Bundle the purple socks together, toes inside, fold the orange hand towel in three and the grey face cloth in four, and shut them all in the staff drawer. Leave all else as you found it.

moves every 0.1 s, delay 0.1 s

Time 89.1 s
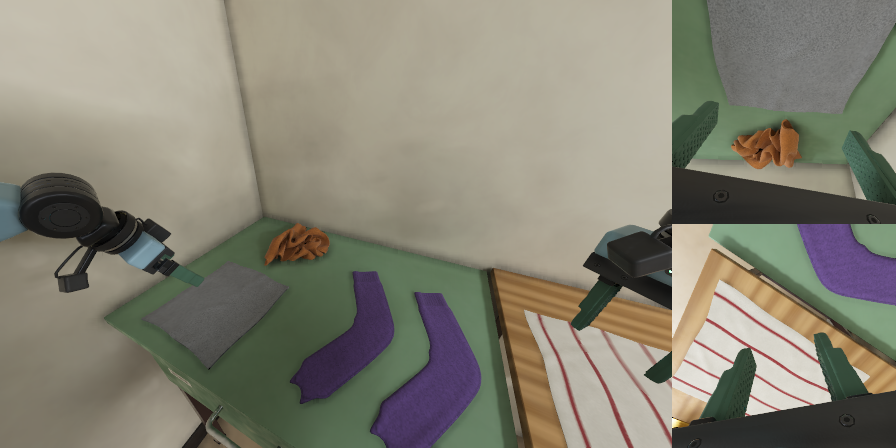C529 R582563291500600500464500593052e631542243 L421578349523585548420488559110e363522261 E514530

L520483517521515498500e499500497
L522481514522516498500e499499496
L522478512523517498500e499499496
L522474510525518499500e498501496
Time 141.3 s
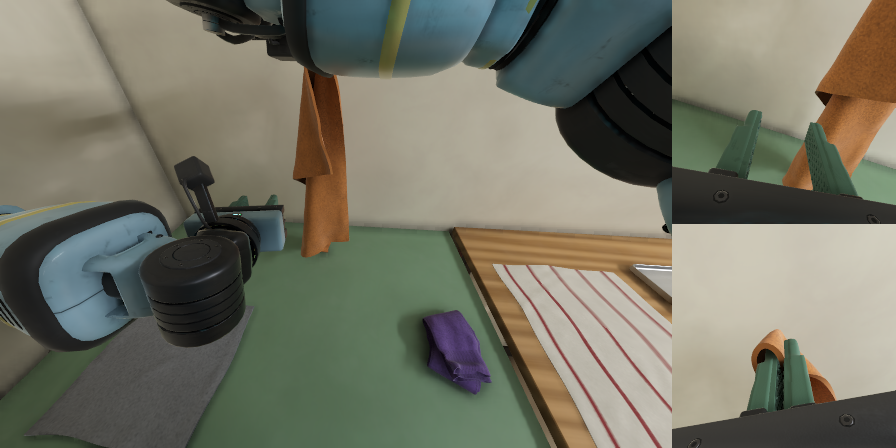C538 R495495364526517595596500473003e551502288 L467551337492521598600500508039e395538290 E500538

hold
hold
hold
hold
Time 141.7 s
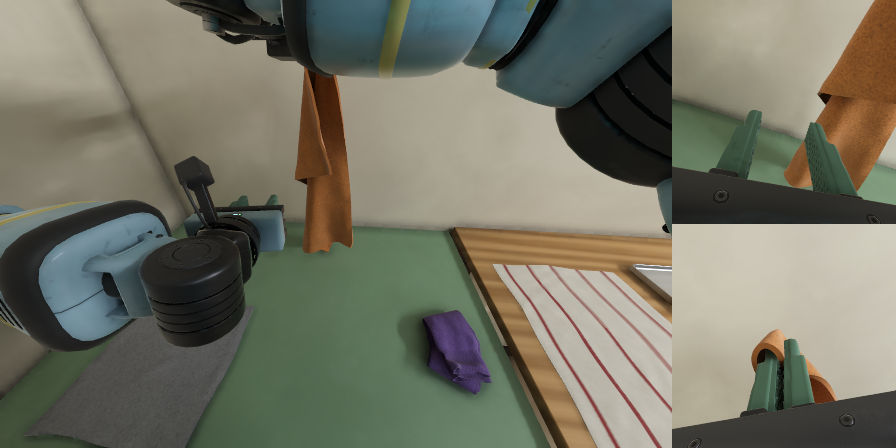C538 R495495364526517595596500473003e551502288 L467551337492521598600500508039e395538290 E500538

hold
hold
hold
L509496501500497500500e514488507
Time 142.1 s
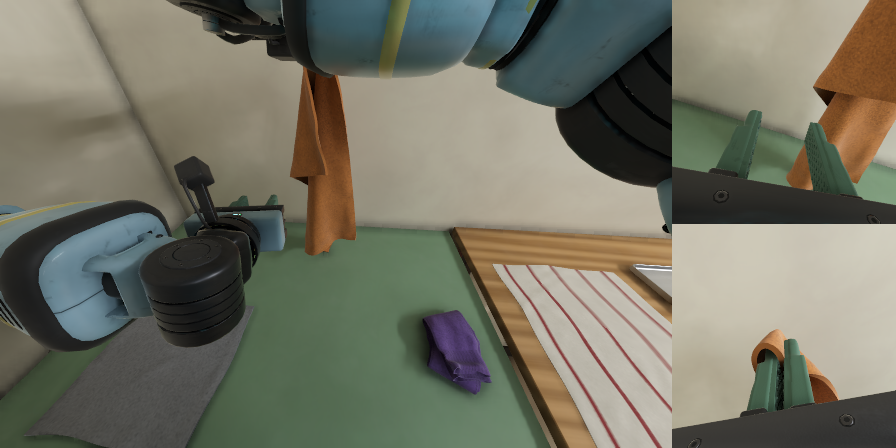C538 R495495364526517595596500473003e551502288 L467551337492521598600500508039e395538290 E500538

L520492501499494501500e533476514
L532488502499491501500e552466518
Re500502499 L539486502498488501500e565460515
L543483501498486501500e573456507
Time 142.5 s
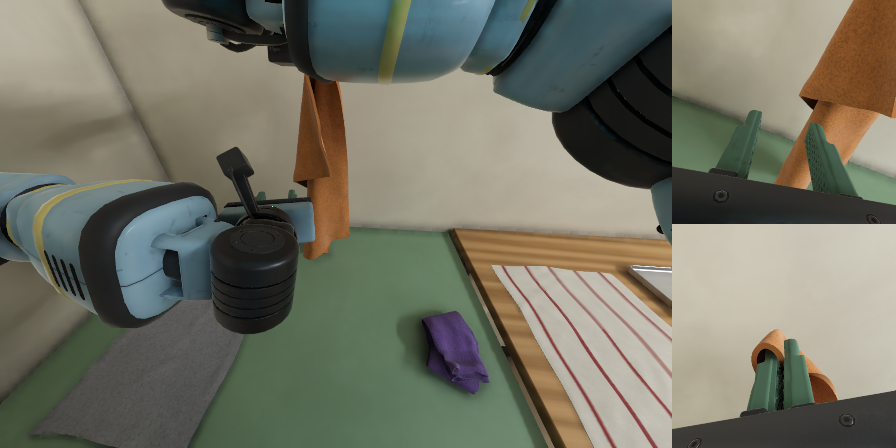C538 R495497365526517595596500473003e551502288 L480547338480522595598502521039e415525297 E500538

L543481500498486501500e572453496
L543482500498487501500e570458488
L541484500498488501500e564468484
L532487500499490501500e549480485
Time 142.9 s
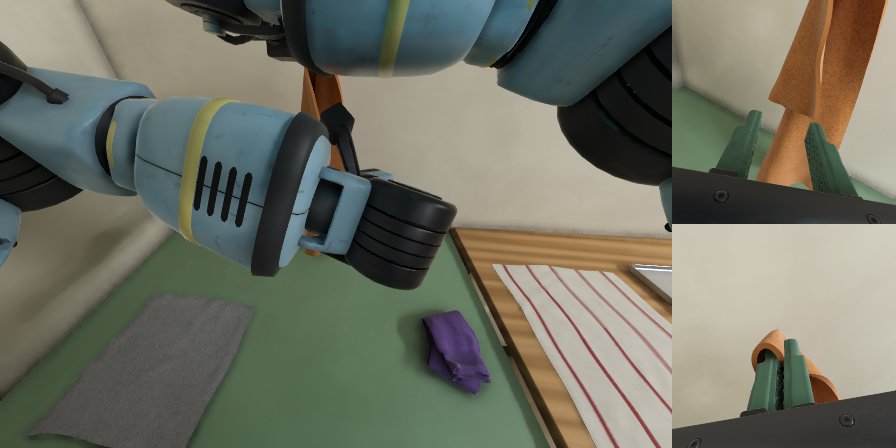C538 R495496364526517595596500473003e551502288 L498539338461524589592504540039e445508293 E500538

L521491500499494500500e532491490
L510496500499498500500
L502498501500500500500
hold
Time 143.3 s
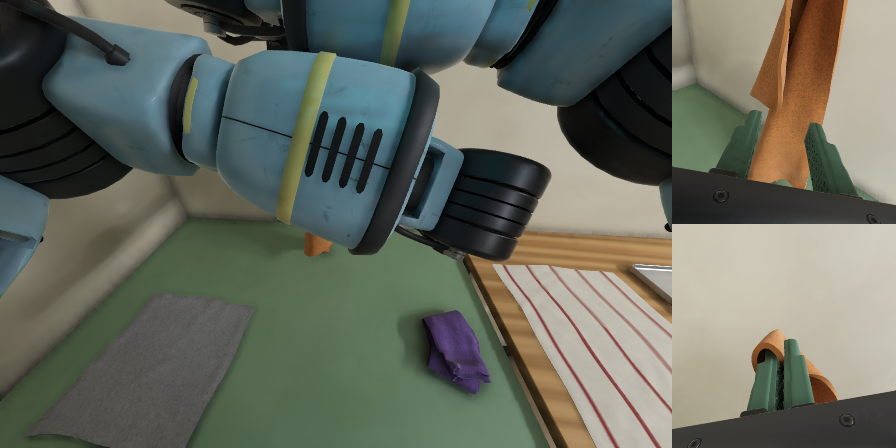C538 R495496364526517595596500473003e551502288 L504537338455525586589505545039e454505290 E500538

hold
hold
hold
hold
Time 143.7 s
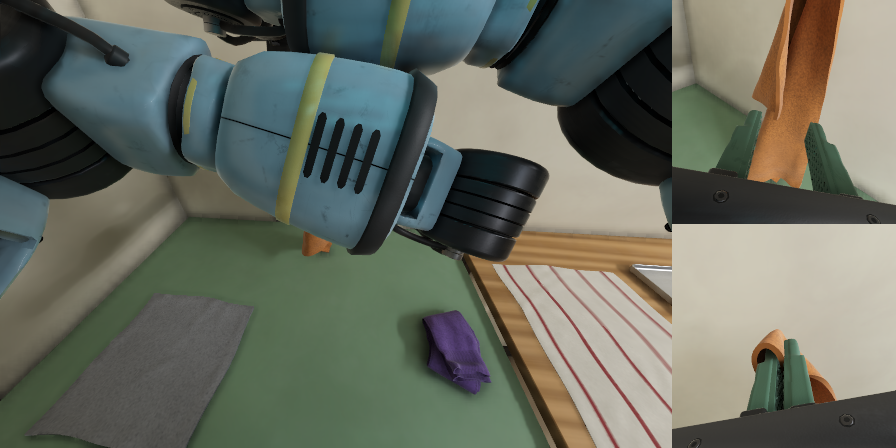C538 R495496364526517595596500473003e551502288 L504537338456524586589504545039e454505290 E500538

hold
hold
hold
hold
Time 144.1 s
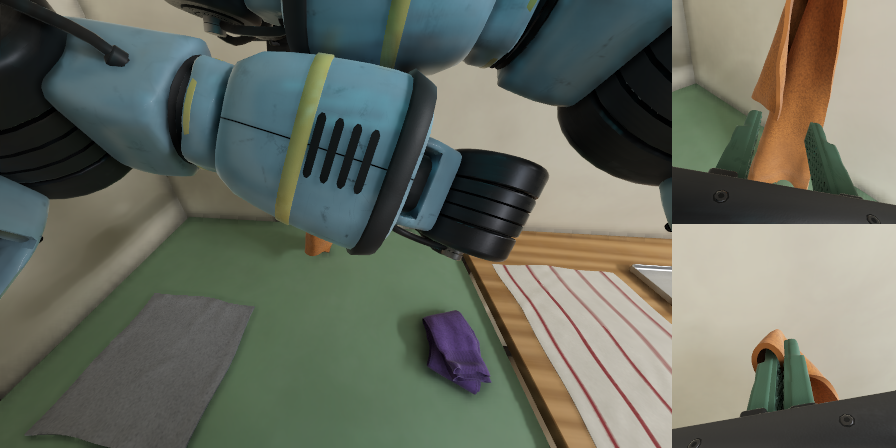C538 R495496364526517595596500473003e551502288 L504537338456524586589504545039e454505290 E500538

hold
hold
hold
hold
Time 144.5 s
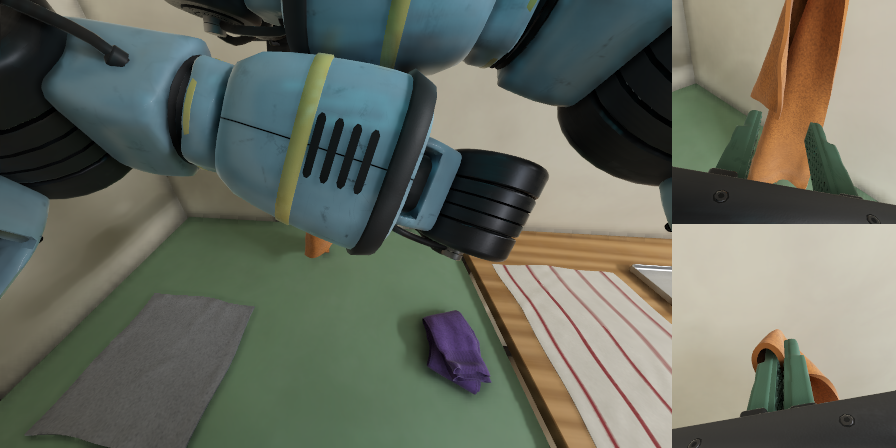C538 R495496364526517595596500473003e551502288 L504537338456524586589504545039e454505290 E500538

hold
hold
hold
hold
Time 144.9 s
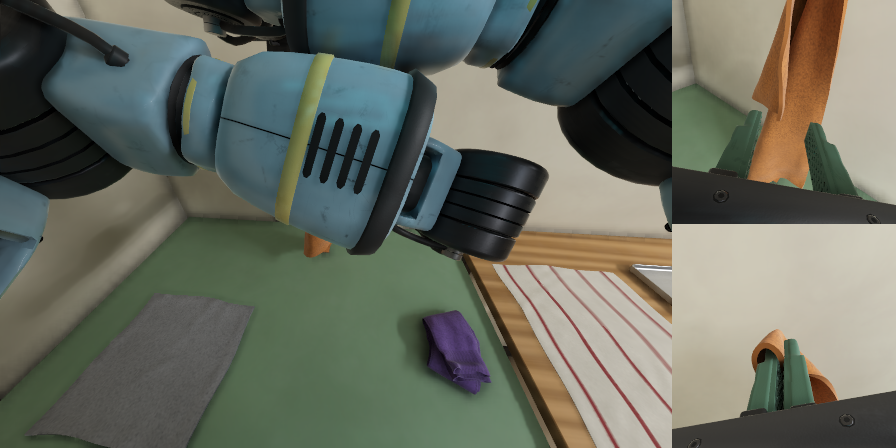C538 R495496364526517595596500473003e551502288 L504537338456524586589504545039e454505290 E500538

hold
hold
hold
hold
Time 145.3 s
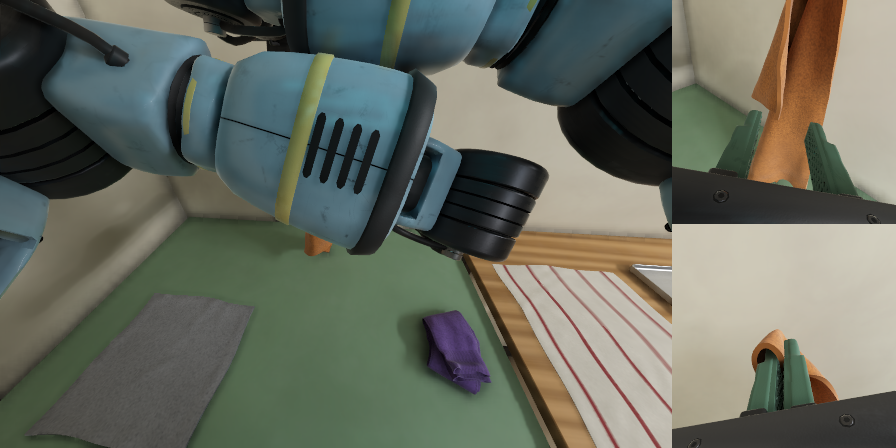C538 R495496364526517595596500473003e551502288 L504537338456524586589504545039e454505290 E500538

hold
hold
hold
hold
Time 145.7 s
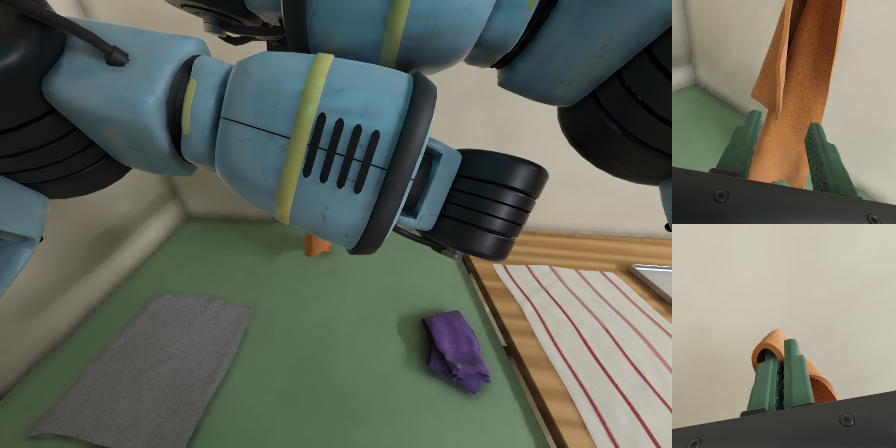C538 R495496364526517595596500473003e551502288 L504537338456524586589504545039e454505290 E500538

hold
hold
hold
hold
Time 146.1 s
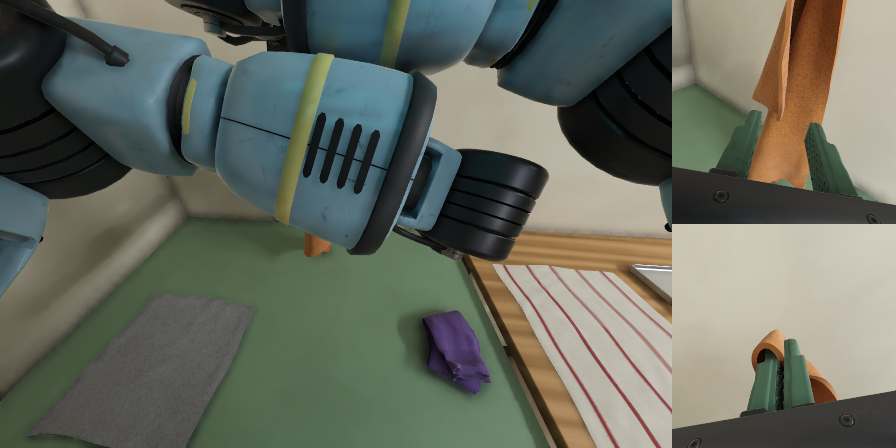C538 R495496364526517595596500473003e551502288 L504537338456524586589504545039e454505290 E500538

hold
hold
hold
hold
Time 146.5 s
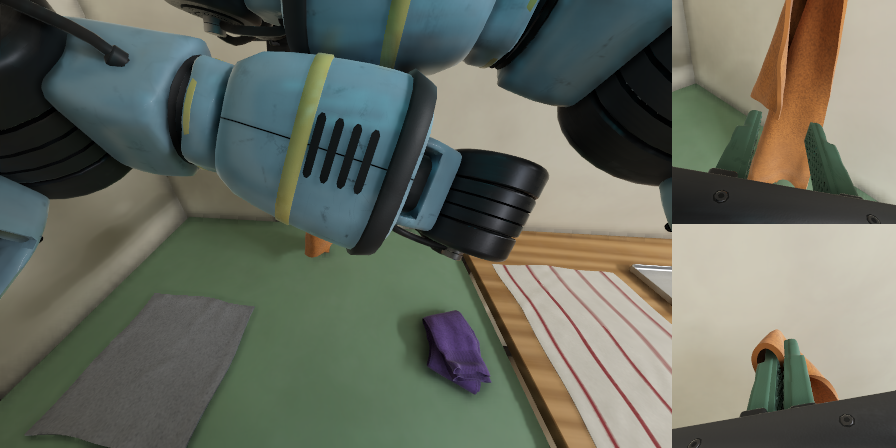C538 R495496364526517595596500473003e551502288 L504537338456524586589504545039e454505290 E500538

hold
hold
hold
hold
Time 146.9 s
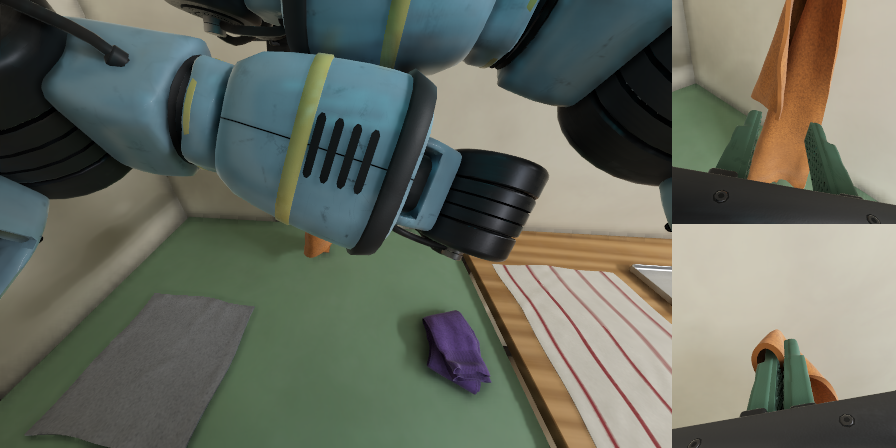C538 R495496364526517595596500473003e551502288 L504537338456524586589504545039e454505290 E500538

hold
hold
hold
hold
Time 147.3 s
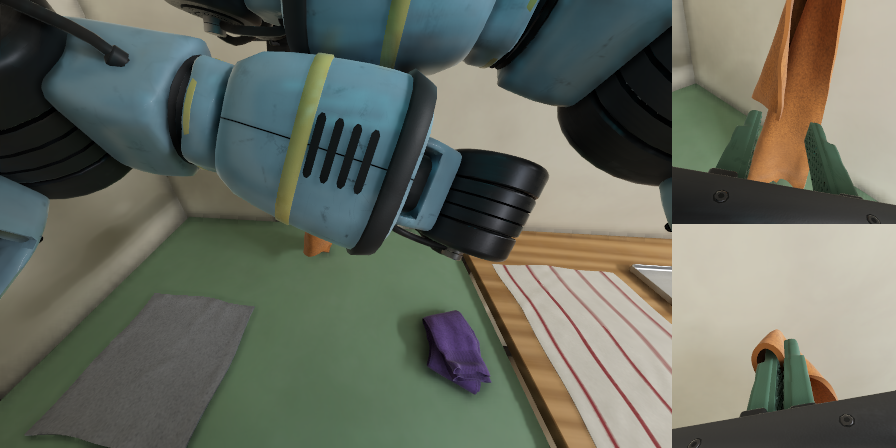C538 R495496364526517595596500473003e551502288 L504537338456524586589504545039e454505290 E500538

hold
hold
hold
L497501506
L493502513
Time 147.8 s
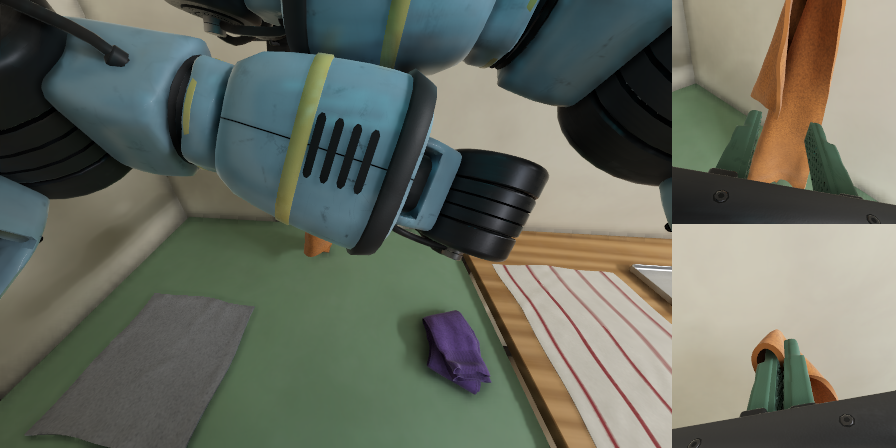C538 R495496364526517595596500473003e551502288 L504537338456524586589504545039e453505290 E500538

L490503518
L488504521
L488505522e493498500
L489506522e496494497
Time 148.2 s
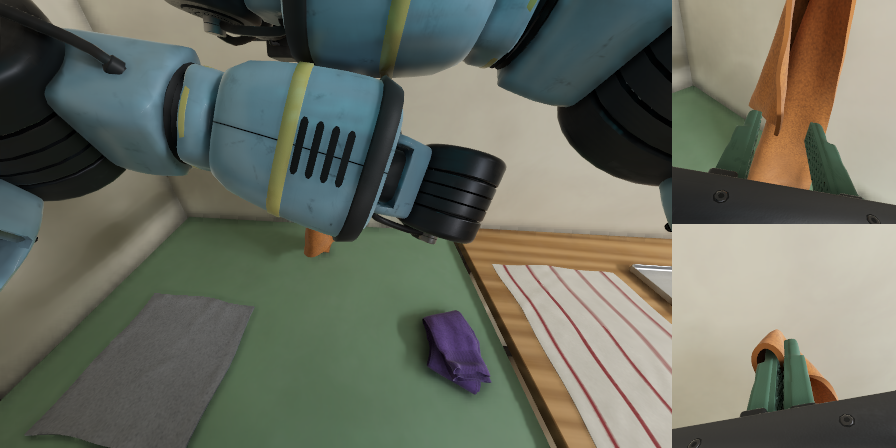C538 R495496364526517595596500473003e551502288 L499538346455524586589504545039e449506291 E500538

L491504518e496497499
L492504515e495501502
L495503509
hold
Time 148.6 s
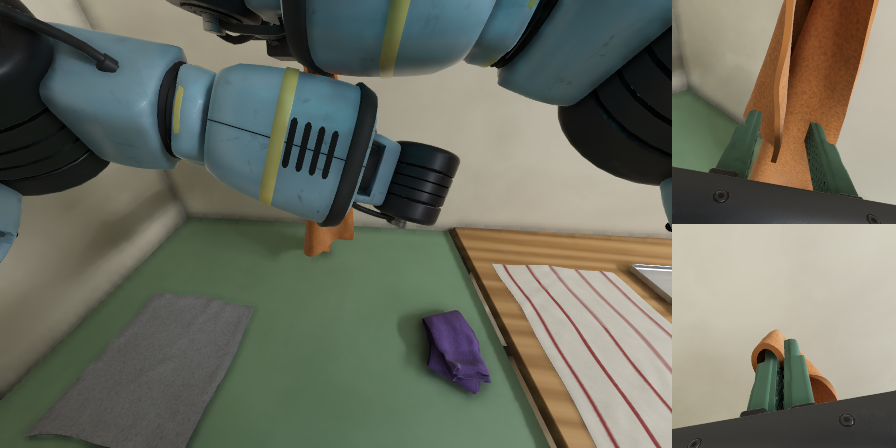C538 R494496364526517595596500473003e551502288 L495540354455524586589504545039e448506291 E500538

hold
L501499499500500500460
hold
L500500500
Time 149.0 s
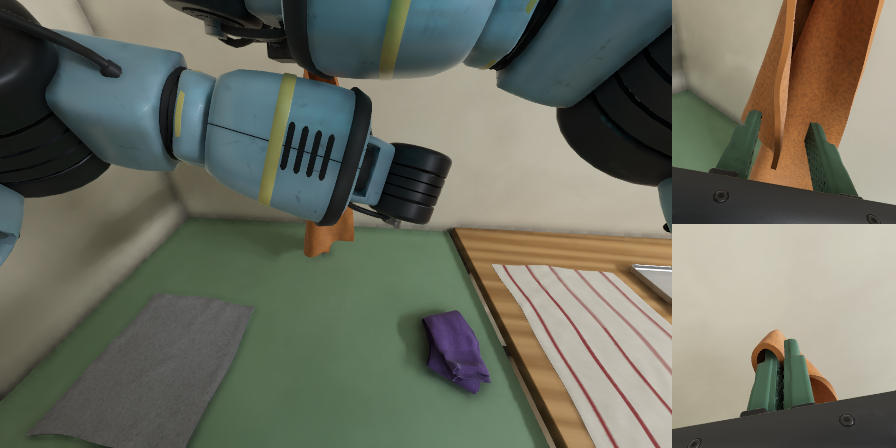C538 R495496365526517595596500473003e551502288 L495541354455524586589504545028e448506291 E500538

hold
hold
hold
hold
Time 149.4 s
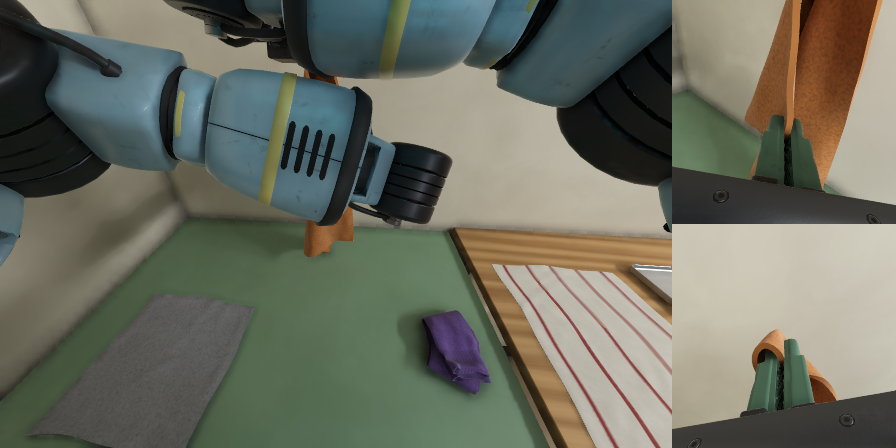C538 R495496365526517595596500473003e551502288 L496541354456524586589504545003e448506291 E500538

hold
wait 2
L500500500500500501500
R501500500499499497500 L500500500499502503500
R503499500498497493500 L501499500498505506500
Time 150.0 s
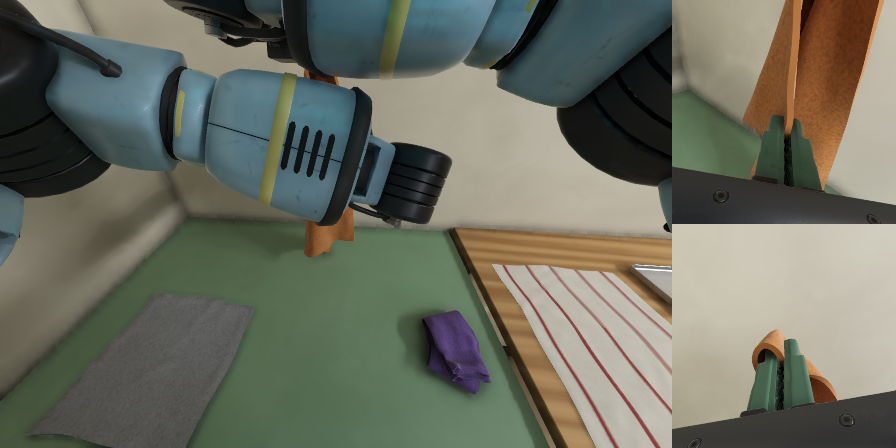C538 R495496365526517595596500473003e552502288 L495541354456524586589506545003e448506291 E500538

R505498499496495490500 L501499499496508510500
R507497499495494487500 L500499499495510513500
R508497498495493485500 L500499499495510514500
R508497499495493485500 L499499499495511515500
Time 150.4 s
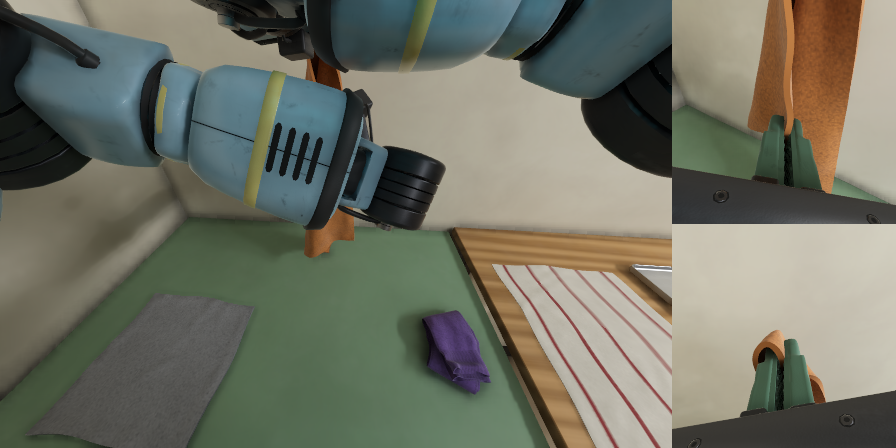C538 R497495364522519596597482482003e557499287 L496540354463523590592522533003e444503290 E500538

R508498499494493485500 L498499499495511515500
R508498499494493485500 L496498500494511515500
R508498498494492485500 L494498500494511514500
R510497498495492485500 L492497500495511514500e479495496
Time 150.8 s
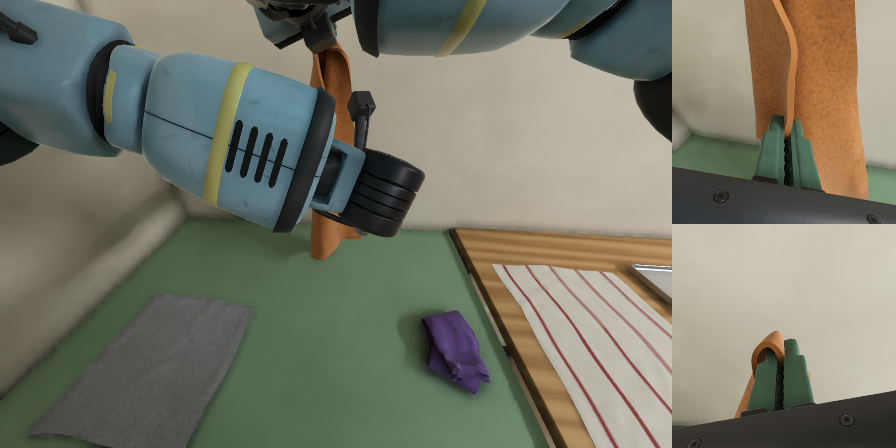C538 R500494364516523596591460494003e563497286 L495540354473523593588545515003e438499288 E500538

R511497498495493486500 L490497500495511514500e475499498
R511498498494493485500 L488496500494511514500e474499497
R511498498494493485500 L486493501494511514500e470501497
R512498498495493486500 L485491502495511515500e469504497
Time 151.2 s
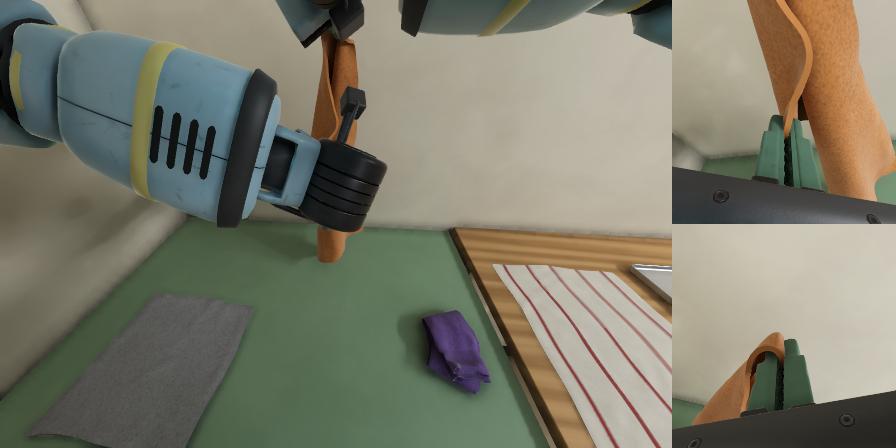C538 R505493363512529595580441508003e569495284 L490538354483526595578563497003e427498286 E500538

R513498498495493486500 L483488504495511515500e466506496
R513500498495493485500e514501499 L482484504495511514500e466504493
R514500498494493485500e514505502 L480479505495511514500e465505491
R514500498494493485500e514504501 L479476506495511515500e466509492
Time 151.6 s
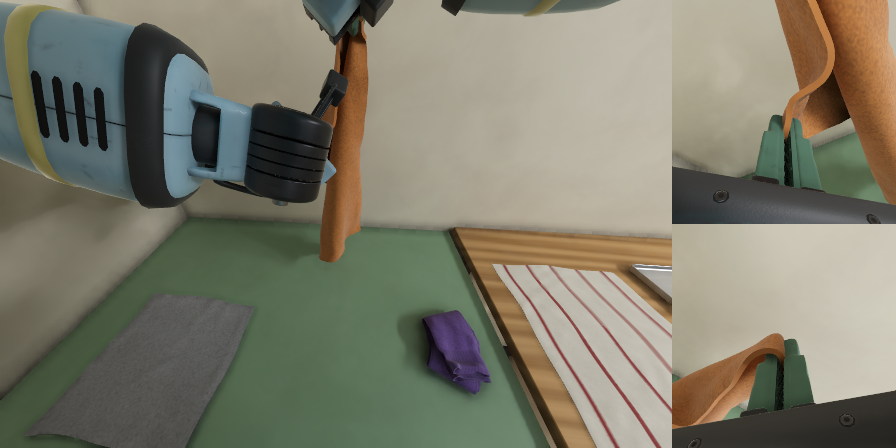C538 R511493362509534594564426521003e576495283 L482532355492530595561577481003e412500284 E500538

R514501498495493485500 L478474508495511515500e469509491
R515501498495493486500 L479472508495511514500e474506490
R516502497494493486500 L483470508495511514500e482504492
R516502497495493485500 L488469508495511515500e489502495
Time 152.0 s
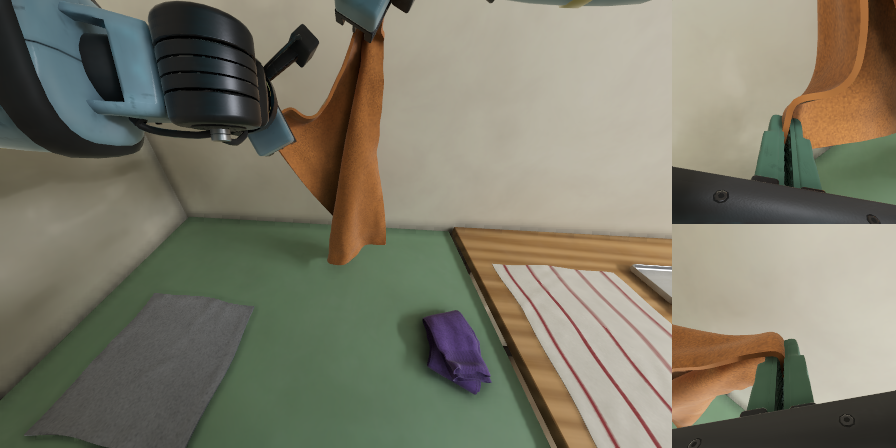C538 R517493361507540591544417533003e581495282 L473520358500537593539586466003e400503280 E500538

R516505498495493485500e512503499 L492469508495511515500e497500499
R516504498494493485500e512507502 L496468508495510515500e503496499
R517505498494493485500 L499467508495511515500e509496502
R516505498495493486500 L501468507496510514500e513495504
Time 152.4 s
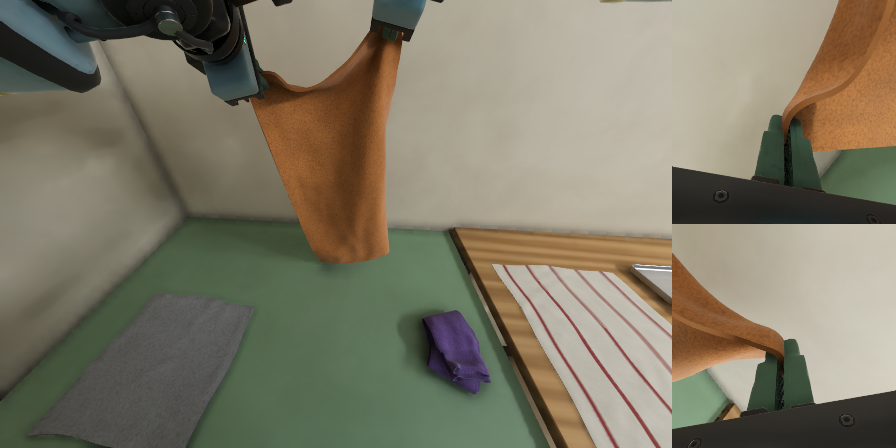C538 R524495360507547588520413544003e586497282 L470506362506545589513588455003e401502280 E500538

R512503497496495489500 L500475506497508511500
R508501498497497493500 L501482504498506508500
R504502500 L500492502
R501501500500499499500
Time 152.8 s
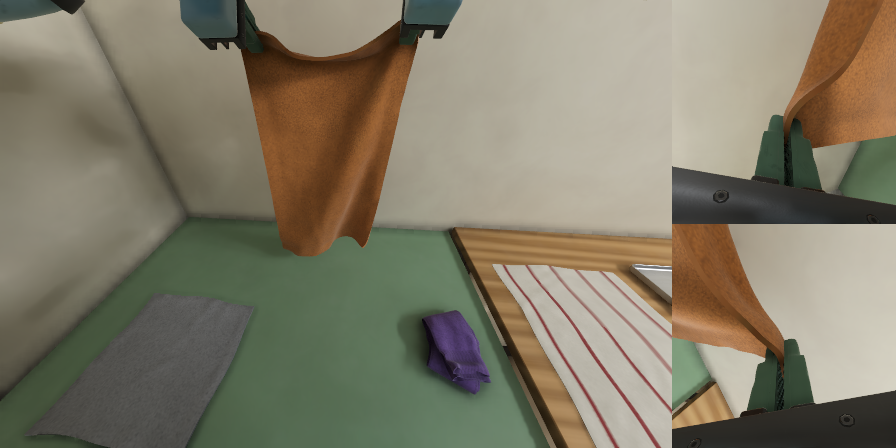C538 R529496359508550586505414550003e589497281 L470497364509550586496587450003e405500280 E500538

hold
L499499500500500501500
hold
hold
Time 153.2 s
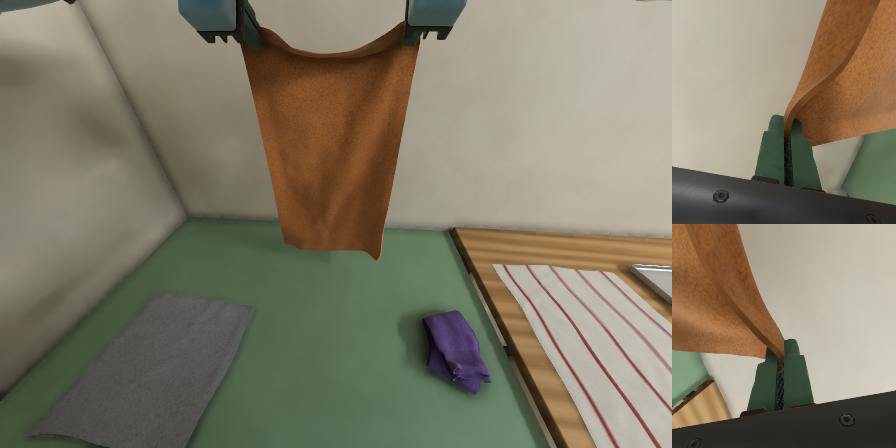C538 R529496359508550586505413550003e589497281 L470496364508550586495587450003e405500280 E500538

hold
hold
hold
hold
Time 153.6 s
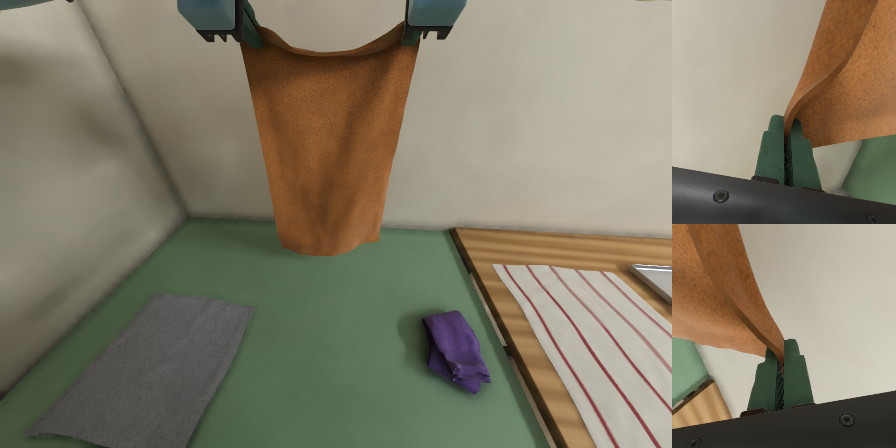C538 R529496359508550586505413550003e589497281 L470496364508550586495587450003e405500280 E500538

hold
hold
hold
hold
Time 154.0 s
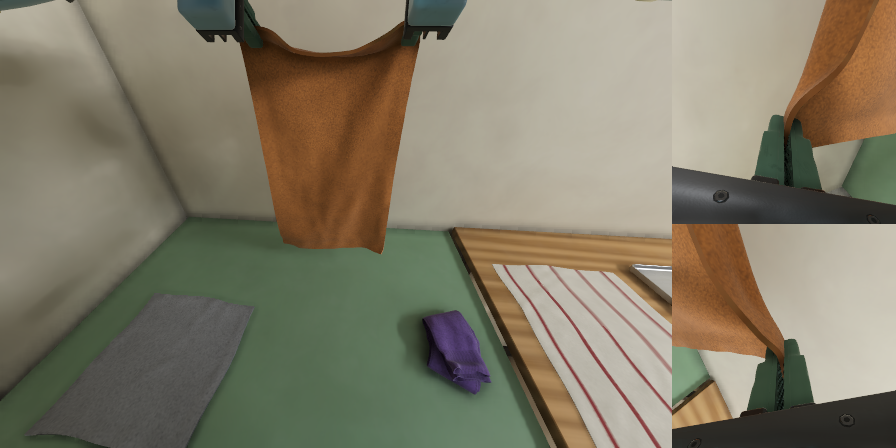C538 R529496359508550586505413550003e589497281 L470496364508550586495587450003e405500280 E500538

hold
hold
hold
hold
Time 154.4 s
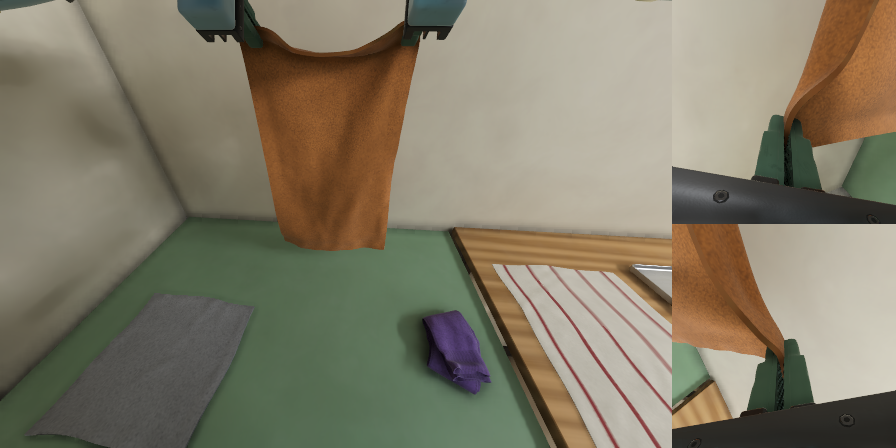C538 R529496359508550586505413550003e589497281 L470496364508550586495587450003e405500280 E500538

hold
hold
hold
hold
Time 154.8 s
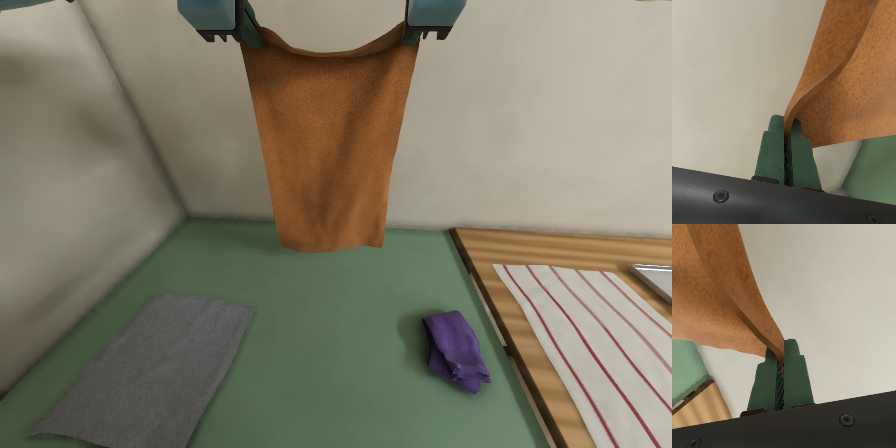C538 R529496359508550586505413550003e589497281 L470496364508550586495587450003e405500280 E500538

hold
hold
hold
hold
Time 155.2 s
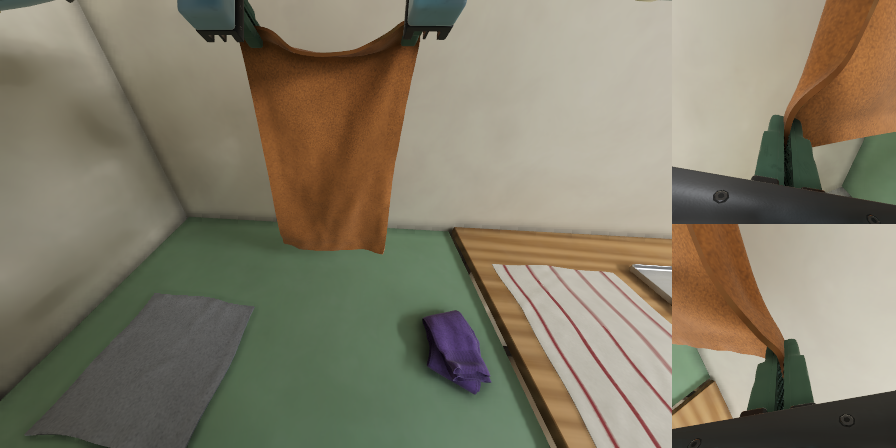C538 R529496359508550586505413550003e589497281 L470496364508550586495587450003e405500280 E500538

hold
hold
hold
hold
